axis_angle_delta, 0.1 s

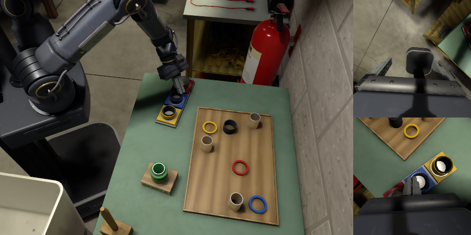R 500 -221 59, 12 -49 -86, -97 -22 0, 2. L 416 159 243, 0 0 -100, 0 -100 0, 110. Base. Camera 168 -881 870, 25 54 -80, 90 -43 -1

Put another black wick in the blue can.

right position: 0.0 0.0 0.0; rotation: 0.03 -1.00 -0.02 0.1; gripper: 1.3
left position: 0.0 0.0 0.0
base: 0.0 0.0 0.0
